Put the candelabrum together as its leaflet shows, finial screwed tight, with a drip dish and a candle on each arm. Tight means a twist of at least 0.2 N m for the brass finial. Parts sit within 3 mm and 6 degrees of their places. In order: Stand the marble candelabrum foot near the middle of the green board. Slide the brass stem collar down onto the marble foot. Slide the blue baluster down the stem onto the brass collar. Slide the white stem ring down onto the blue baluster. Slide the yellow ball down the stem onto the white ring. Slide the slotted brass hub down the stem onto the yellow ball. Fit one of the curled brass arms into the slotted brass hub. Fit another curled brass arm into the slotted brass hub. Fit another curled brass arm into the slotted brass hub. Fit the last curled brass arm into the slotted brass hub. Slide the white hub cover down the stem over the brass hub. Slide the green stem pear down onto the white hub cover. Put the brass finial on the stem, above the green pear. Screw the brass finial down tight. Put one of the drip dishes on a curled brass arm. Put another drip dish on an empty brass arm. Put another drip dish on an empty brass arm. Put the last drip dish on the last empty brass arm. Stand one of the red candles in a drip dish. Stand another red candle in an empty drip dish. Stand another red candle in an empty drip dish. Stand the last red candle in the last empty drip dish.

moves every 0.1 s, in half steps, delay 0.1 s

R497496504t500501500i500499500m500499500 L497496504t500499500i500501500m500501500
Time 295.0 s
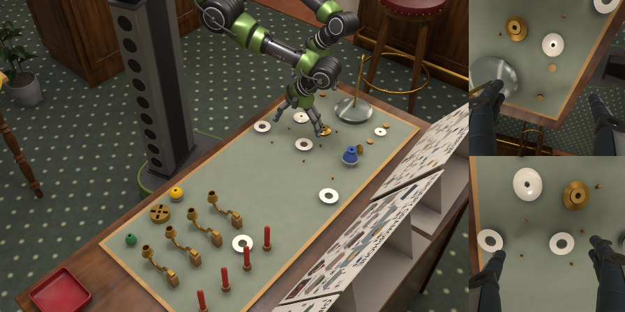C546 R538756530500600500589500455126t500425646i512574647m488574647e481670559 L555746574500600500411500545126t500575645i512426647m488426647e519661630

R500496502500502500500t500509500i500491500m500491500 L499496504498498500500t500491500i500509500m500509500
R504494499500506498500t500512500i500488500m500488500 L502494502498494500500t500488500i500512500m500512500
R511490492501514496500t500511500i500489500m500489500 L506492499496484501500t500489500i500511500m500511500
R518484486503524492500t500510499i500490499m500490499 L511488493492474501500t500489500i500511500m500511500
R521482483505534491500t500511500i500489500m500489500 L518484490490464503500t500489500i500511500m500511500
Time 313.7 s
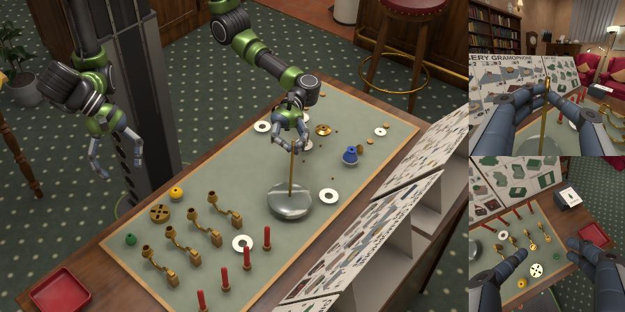C546 R423701437522582447408500462060t500461645i512538647m488538647e388705530 L526720467504503400400500496000t500508644i512490646m488490646e486699587

L499514504t500486493i500514494m500514494
Lt500499500i500500501m500500501
Lt500501500i500498500m500498500
Lt500502500i500497500m500497500
Lt500501499
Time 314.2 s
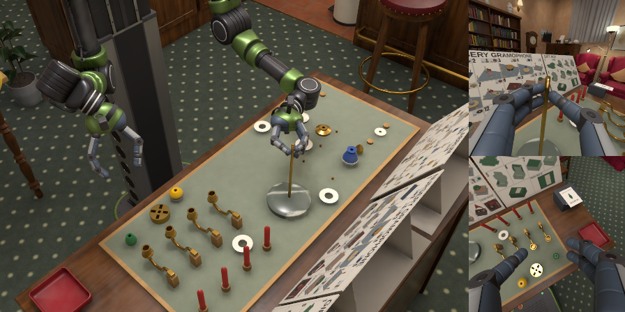C546 R423701437522582447408500462060t500461645i512538647m488538647e388705530 L526722468504503400400500496005t500511645i512488646m488488646e487699587

hold
hold
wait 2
Li500501500
hold
hold
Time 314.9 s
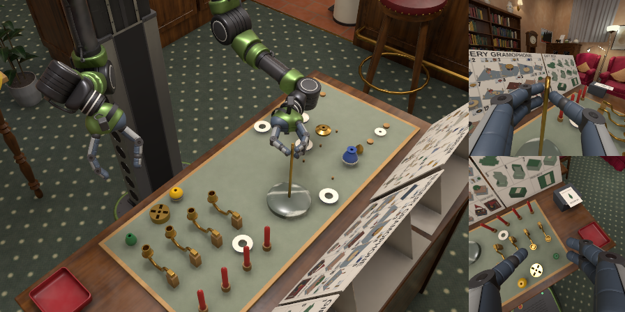C546 R423701437522582447408500462060t500461645i512538647m488538647e388705530 L526722467504503400400500496007t500511644i512488646m488487646e487699587

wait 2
L500496512t500509500i500492500m500493500
L499492522t500512501
L498486540t500510501i500493500m500493500
L498484556t500505501i500496500
L504488571502498498500t500510501i500489500m500489500
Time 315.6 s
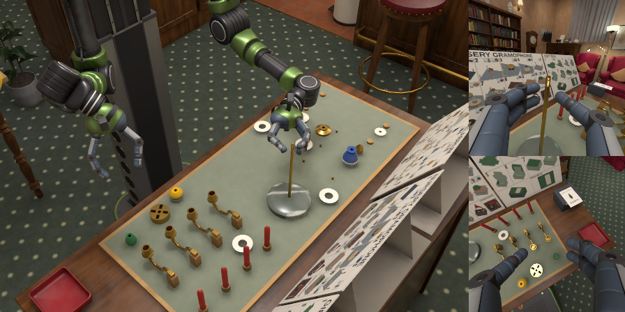C546 R423701437522582447408500462060t500461645i512538647m488538647e388705530 L527721472504503400400500496026t500522645i512480646m488480646e484700590

L513500583504494499500t500516500i500483500m500483500
L525520592508488499500t500514500
L536540600510482499500t500508500m500491500
L546556605512478500500
L550564606514474500500
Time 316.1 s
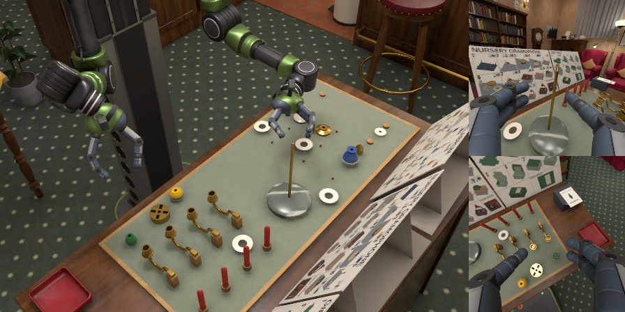C546 R423701437522582447408500462060t500461645i512538647m488538647e388705530 L532726491512509401401501488057t500538645i512464646m488464646e477703601

L552568606514474498500
L554570605516472498500
L554574603516472498500
L554574603516472498500
L554574603517472496500
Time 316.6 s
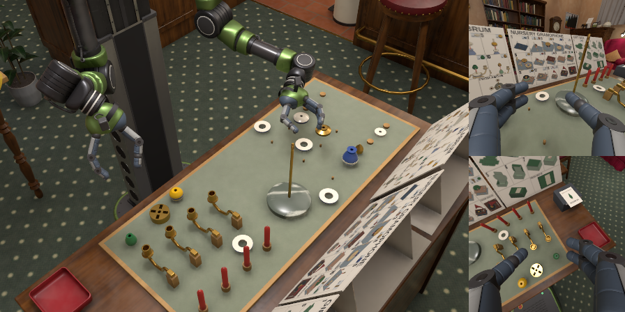C546 R423701437522582447408500462060t500461645i512538647m488538647e388705530 L544741512531519407405504470058t500538645i512463646m488463646e471705608

L552574602519470497500
L552572600519470497500
L551570598519472497500
L546564589517474496500
L539556578515478496500
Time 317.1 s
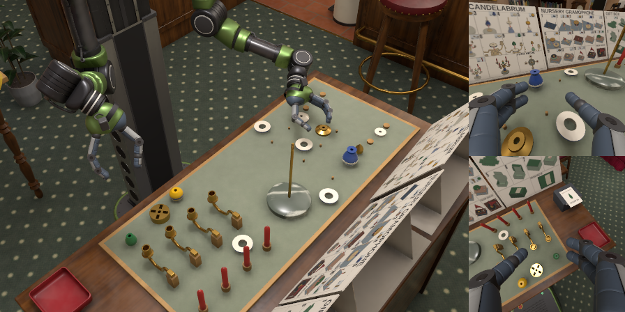C546 R423701437522582447408500462060t500461645i512538647m488538647e388705530 L555756532549529417413511453058t500538645i512463646m488463646e467705610

L529544563512482498500
L524530548510486497500
L516520533
L509512520504494499500
hold
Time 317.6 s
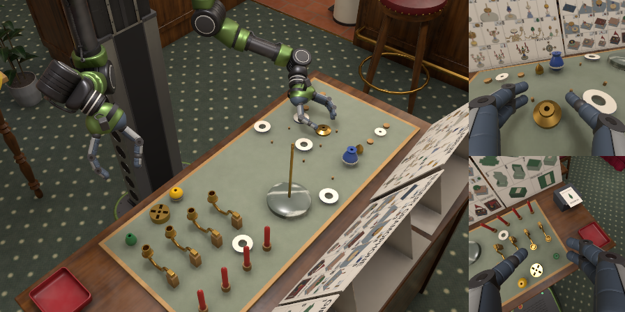C546 R423701437522582447408500462060t500461645i512538647m488538647e388705530 L561763542556533424417516446058t500538645i512463646m488463646e467705611

L501502504
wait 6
L498498500
hold
hold
L496504499
L494510499
L494520499
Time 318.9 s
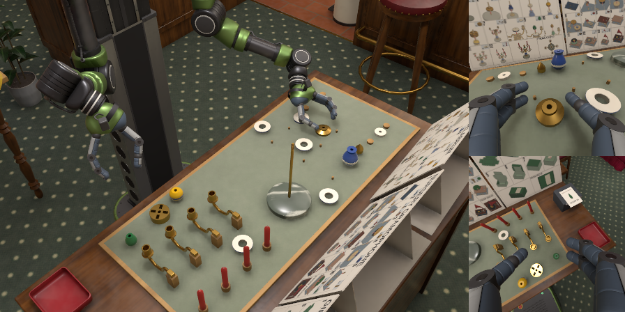C546 R423701437522582447408500462060t500461645i512538647m488538647e388705530 L561763542557533425418516445058t500538645i512463646m488463646e467705611

L496528499
L496532499
L498530500
L498524502
L500516502
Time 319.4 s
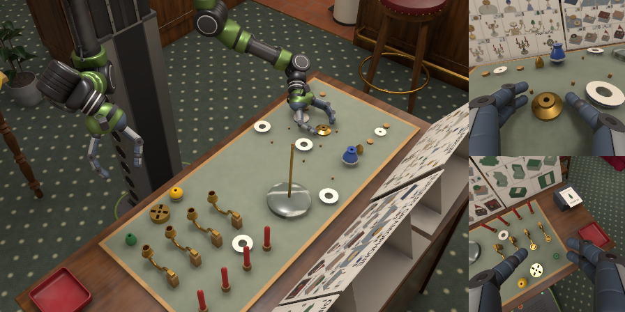C546 R423701437522582447408500462060t500461645i512538647m488538647e388705530 L560769541557533425418516445058t500538645i512463646m488463646e470705610

hold
hold
hold
hold
Lt500492500i500508500m500508500
L498502502t500488500i500512500m500512500
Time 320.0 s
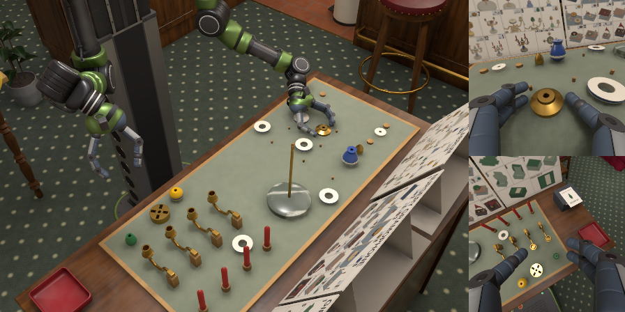C546 R423701437522582447408500462060t500461645i512538647m488538647e388705530 L560770541557533425418516445056t500537646i512464646m488464646e471705610

Lt500488500i500512500m500512500
Lt500500499i500499500m500501500
Lt500497499i500498500m500504499
Lt500493498i500500499m500507498
Lt500492498i500504499
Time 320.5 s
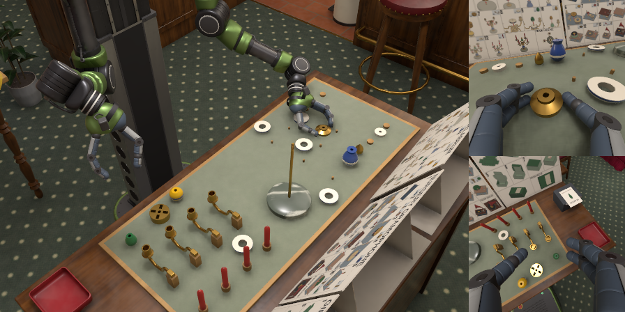C546 R423701437522582447408500462060t500461645i512538647m488538647e388705530 L560771541557533425418516445046t500532645i512471646m488468647e471705610

Lt500489498i500506499m500510498
hold
Lm500511498
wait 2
L500498502
hold
L500496502
hold
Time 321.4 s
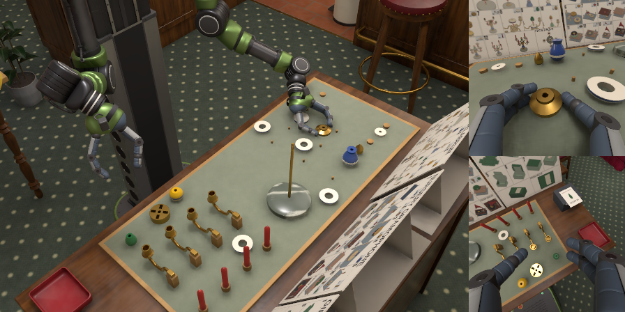C546 R423701437522582447408500462060t500461645i512538647m488538647e388705530 L560771541557533425418516445041t500530645i512477645m488467647e471705610

L500494500
L498492500
L498492500
L498490502
L498490502
L500490502
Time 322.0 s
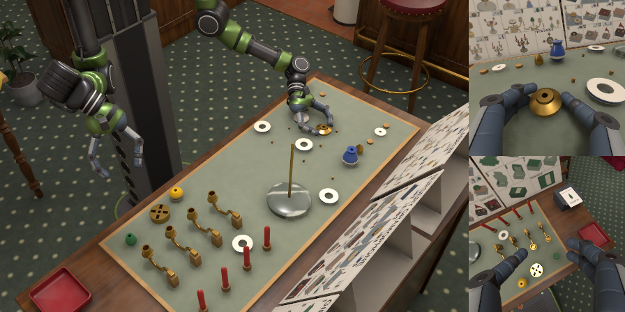C546 R423701437522582447408500462060t500461645i512538647m488538647e388705530 L560769541557534425418516445041t500530645i512477645m488467647e470705610

hold
hold
hold
L498490502
L498480500
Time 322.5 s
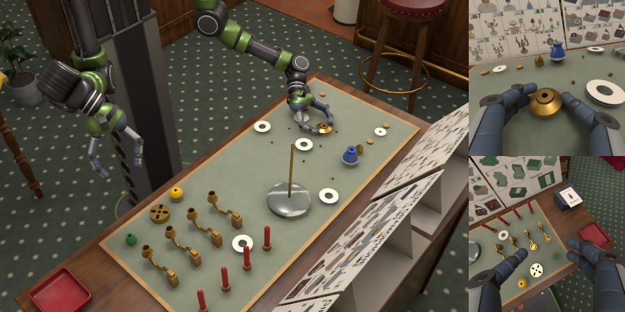C546 R423701437522582447408500462060t500461645i512538647m488538647e388705530 L560769541557533425418516445041t500530645i512477645m488467647e469705610

L497466495
L494452487
L488438470500498500500
L485422451
L479412432
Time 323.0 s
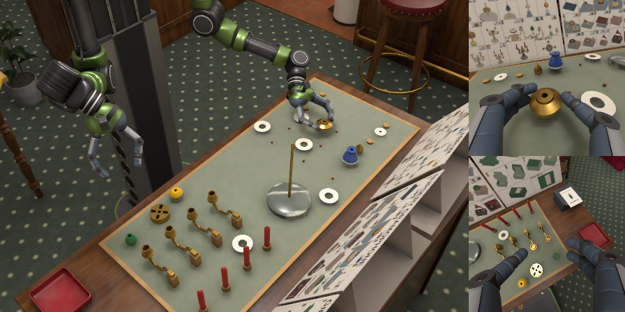C546 R423701437522582447408500462060t500461645i512538647m488538647e388705530 L559759537557534425418517445041t500530645i512477645m488467647e464705611

L475406418500498500500
L472404409
L469404405498498500500
L469406403
L468406400498498500500
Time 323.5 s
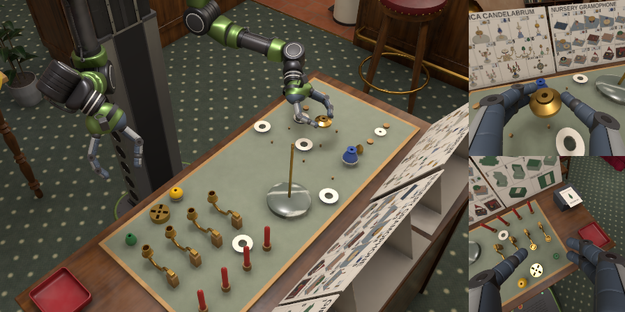C546 R423701437522582447408500462060t500461645i512538647m488538647e388705530 L554740519559534427419517443041t500530645i512477645m488467647e462705613

L466408400498498500500
L464410398
L462414398498498500500t500492498m500513497
L460416397498498500500
L458418397498496500500
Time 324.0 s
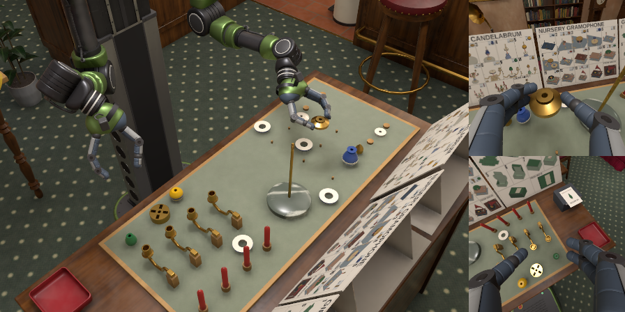C546 R423701437522582447408500462060t500461645i512538647m488538647e388705530 L547723497560534428420516442041t500530645i512477645m488467647e466705610

L454420395498496500500
L451428392498494500500
L449434392498494500500
L450448398498492500500
L454462409500492500500
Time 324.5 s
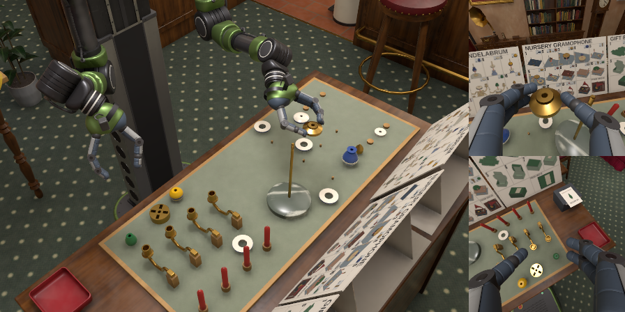C546 R423701437522582447408500462060t500461645i512538647m488538647e388705530 L537709475563534430423516438041t500530645i512477645m488467647e472704598

L462480428500494500500
L469490447500496500500
L478496467500496500500
L487496480
L491498491
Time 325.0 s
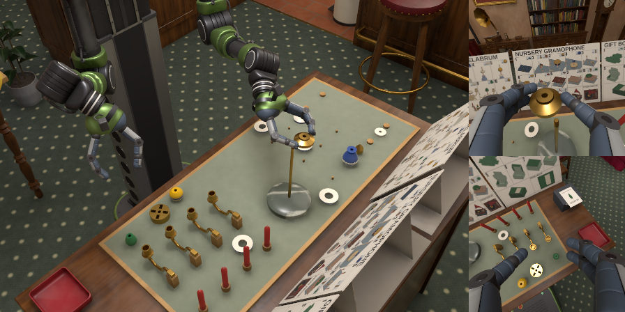C546 R423701437522582447408500462060t500461645i512538647m488538647e388705530 L532707464566534433426516435041t500530645i512477645m488467647e474702591

L496498497
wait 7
L499496504
hold
hold
L493498509
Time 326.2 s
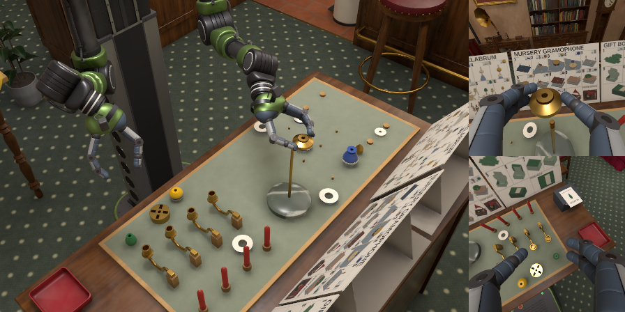C546 R423701437522582447408500462060t500461645i512538647m488538647e388705530 L531707463566534433426516435041t500530645i512477645m488467647e474702590

L482500514
L471506518500500498500
L465512521
L471518518
L482518512
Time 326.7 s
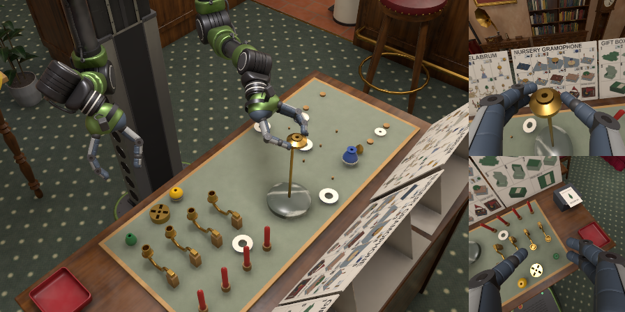C546 R423701437522582447408500462060t500461645i512538647m488538647e388705530 L526708466566534433426517435041t500530645i512477645m488467647e471703594

L491518507
L497516504
hold
hold
hold
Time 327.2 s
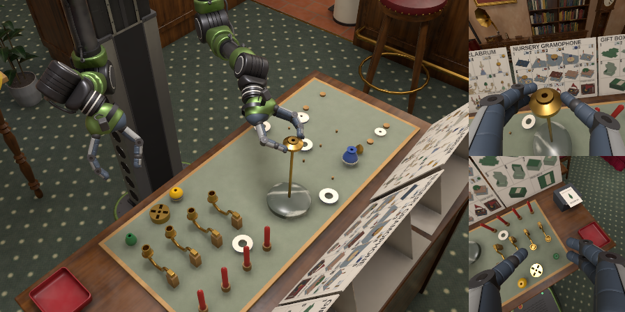C546 R423701437522582447408500462060t500461645i512538647m488538647e388705530 L526712466566533433426517435041t500530645i512477645m488467647e471703595

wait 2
L499506504
L499520504
L499544504
L500566502
L500588502
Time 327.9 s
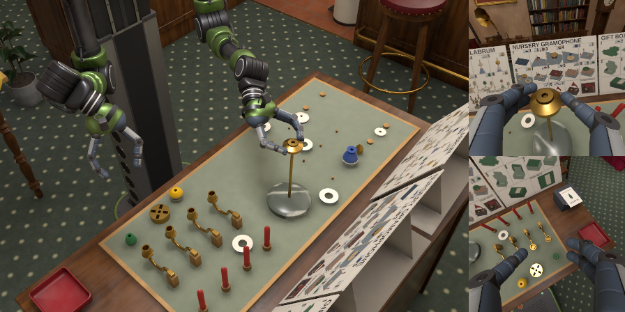C546 R423701437522582447408500462060t500461645i512538647m488538647e388705530 L525716466566533433426517435041t500530645i512477645m488467647e471703596

L499606504t500493499
L497618504
L499622504
L499622504t500491499i500502500m500514497
L499620504
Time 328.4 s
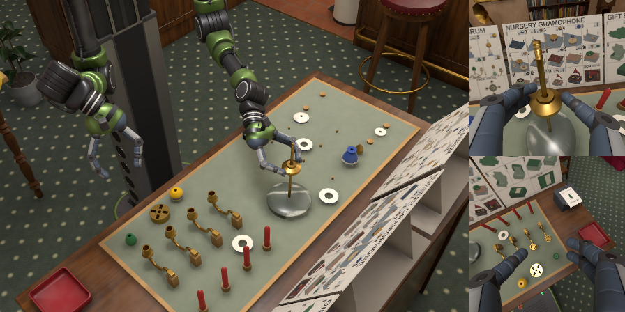C546 R423701437522582447408500462060t500461645i512538647m488538647e388705530 L525739466566533433426517435041t500530645i512477645m488467647e471703594

L499612504
L499600504502500500500
L499578504
L499562504
L500540502
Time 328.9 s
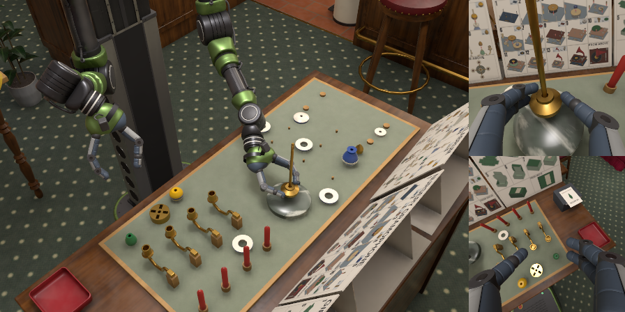C546 R423701437522582447408500462060t500461645i512538647m488538647e388705530 L525760466566534433426517435040t500530646i512479645m488467647e474701588

L499528504t500494499m500511498
L500514502t500498500m500504500
Lt500501500i500499500m500499500
Lt500502500i500497500m500498500
Lt500504500i500496500m500497500
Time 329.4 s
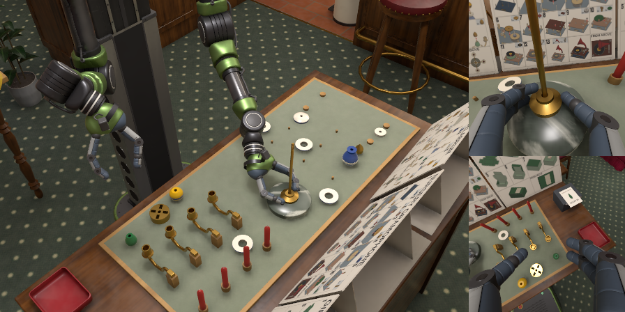C546 R423701437522582447408500462060t500461645i512538647m488538647e388705530 L525764466566534433426517435042t500531646i512479645m488466647e474701586

Lt500505500i500495500m500496500
Lt500506500i500490501
Lt500506500m500500499
Lt500506500i500493501m500503500
Lt500506500m500503500
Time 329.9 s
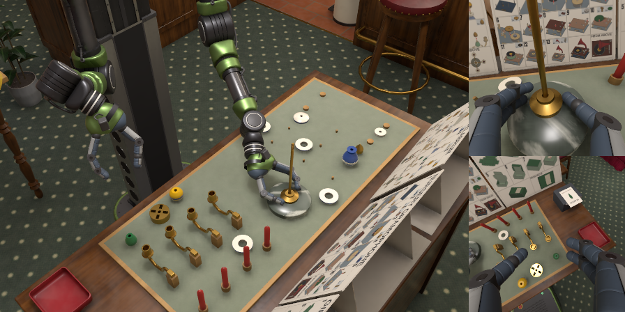C546 R423701437522582447408500462060t500461645i512538647m488538647e388705530 L526764466566534433426517435051t500533645i512468646m488463647e475701586

Lt500506500
Lt500506500
hold
Lt500506501
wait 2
L491500509t500508500i500497500m500498500
L482496516t500509500
L468488530
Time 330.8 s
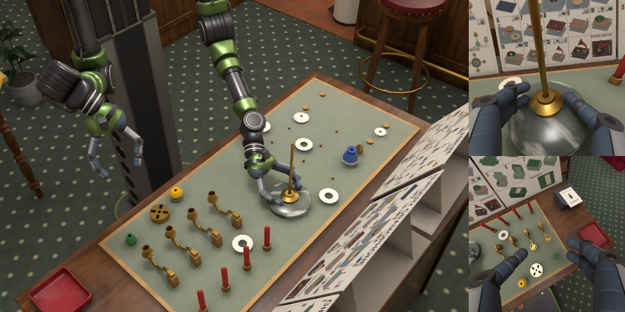C546 R423701437522582447408500462060t500461645i512538647m488538647e388705530 L525764467566534433426517435056t500538645i512465647m488465647e474701587

L457480544
L460474555500498500500t500499500
L471472559t500495500
L496476560500494502500
L524478560499490504500t500496500
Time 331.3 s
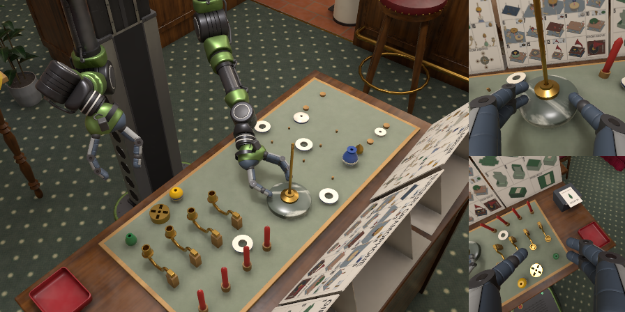C546 R423701437522582447408500462060t500461645i512538647m488538647e388705530 L518760476567534434426517435060t500541645i512464647m488464647e468704601

L558480563499482508500
L584482564501478510500
L604482567500474512500
L616482567500470514500
L622482566500468514500
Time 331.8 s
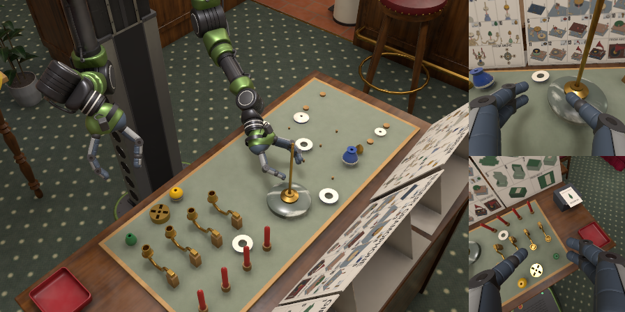C546 R423701437522582447408500462060t500461645i512538647m488538647e388705530 L533757488572539443434513426058t500538645i512464647m488464647e467705607

L626480562500466516500
L629482559500466516500
L628484554497466518500
L619488545496468516500
L604492535496472514500
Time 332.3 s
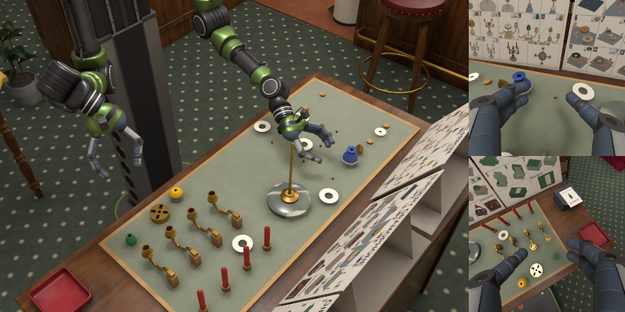C546 R423701437522582447408500462060t500461645i512538647m488538647e388705530 L559754500578548460452505412058t500538645i512464647m488464647e472704603

L582496522496478512500
L563498515497484510500
L541498508497490506500
L525498506499494504500
L514498504
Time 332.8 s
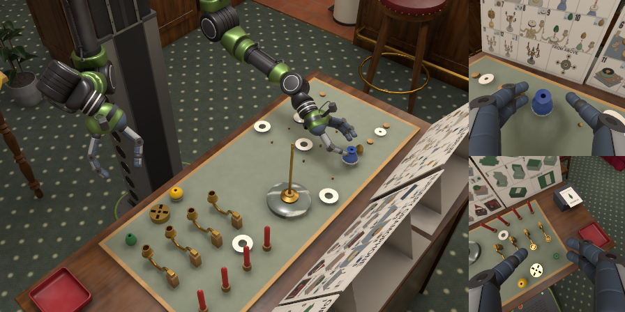C546 R423701437522582447408500462060t500461645i512538647m488538647e388705530 L574753504579553469464500407058t500538645i512464647m488464647e478703598

L506498503500498500500
hold
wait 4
L498500500
hold
hold
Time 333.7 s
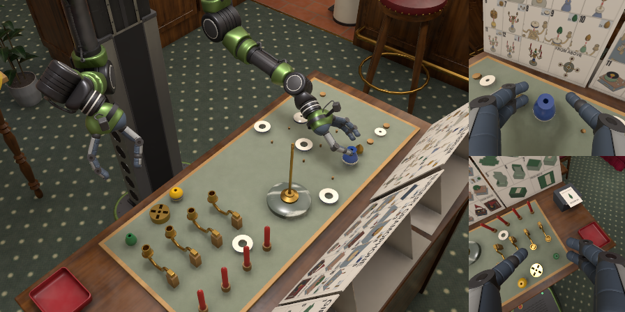C546 R423701437522582447408500462060t500461645i512538647m488538647e388705530 L575753504579553470465500406058t500538645i512464647m488464647e478703597

hold
L498504502
L498514502
L498530502
L500544500
L500554500
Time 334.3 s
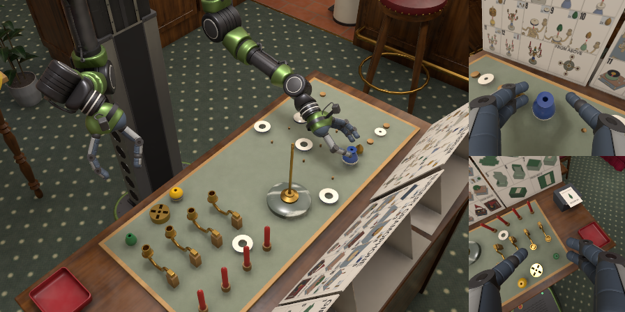C546 R423701437522582447408500462060t500461645i512538647m488538647e388705530 L575756504579553470465500406058t500538645i512464647m488464647e479703597

L500556502
L500550502
L500540502t500496500i500504500m500504500
L500526502t500488500i500512500m500512500
L497518504t500488500i500512500m500512500
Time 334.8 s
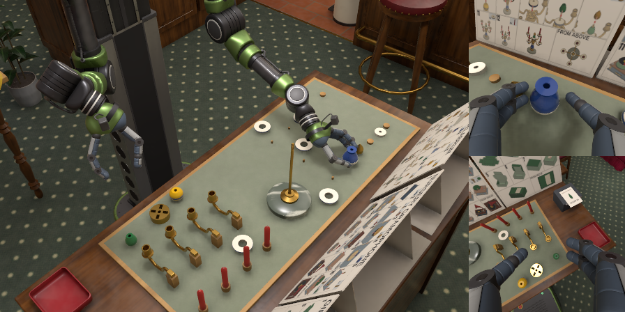C546 R423701437522582447408500462060t500461645i512538647m488538647e388705530 L575767504580553470465500406054t500536645i512465647m488465647e482701593

Lt500489500i500511500m500500499
L498504502t500498499i500500499m500502499
Lt500492497i500504498m500508498
Lt500487495i500509497m500513497
hold
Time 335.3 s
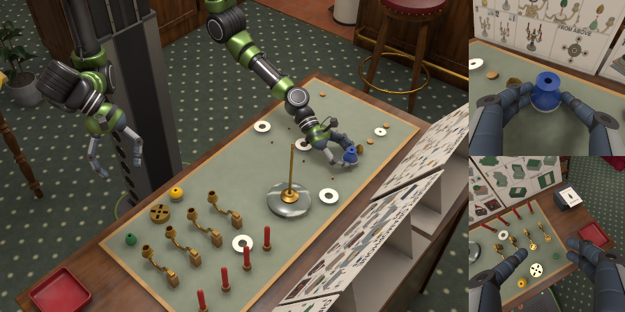C546 R423701437522582447408500462060t500461645i512538647m488538647e388705530 L575768504580552470465500406042t500530645i512471646m488469647e483701593

Lt500486496i500512497m500514497
hold
hold
L497498504
L497492504
L498480502
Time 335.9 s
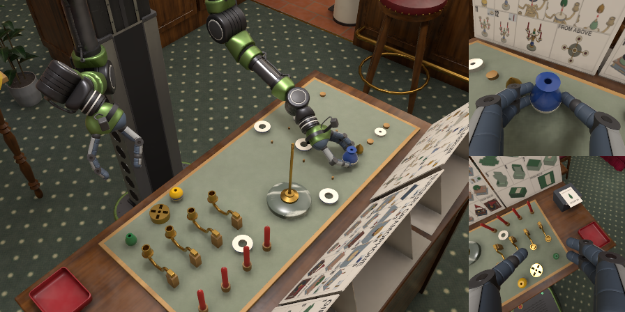C546 R423701437522582447408500462060t500461645i512538647m488538647e388705530 L575768504580553470465500406041t500529644i512472646m488470646e482701593

L496462499500502500500
L489442492498508500500
L480426483498514500500
L470410469498522500500
L460400458498528498500
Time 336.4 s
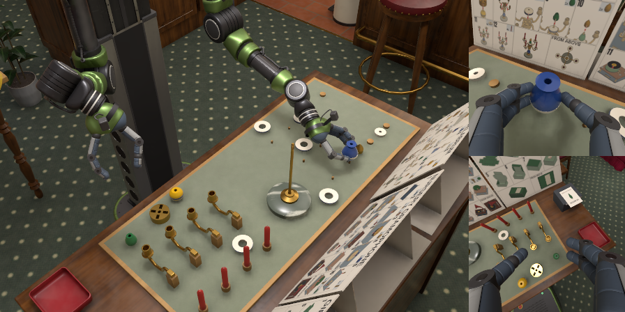C546 R423701437522582447408500462060t500461645i512538647m488538647e388705530 L573757501577553464459499409041t500529644i512472646m488470646e479703597

L448396450498534498500
L443396443498536498500
L438398441500536500500
L436400438500538500500
L434400438500538500500
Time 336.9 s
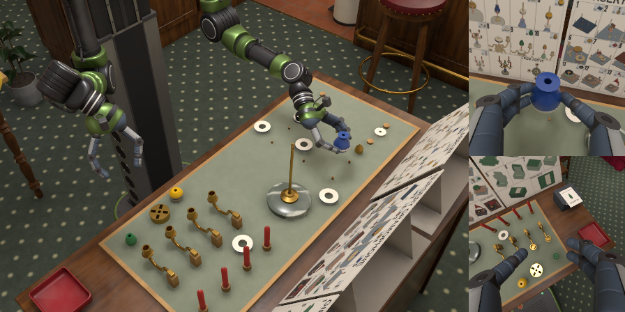C546 R423701437522582447408500462060t500461645i512538647m488538647e388705530 L561736489567552447438499422041t500529644i512472646m488470646e477703597

L432402438500538500500
L428402437500536500500
L426406437500536500500
L424412439500536500500
L424420441502536500500
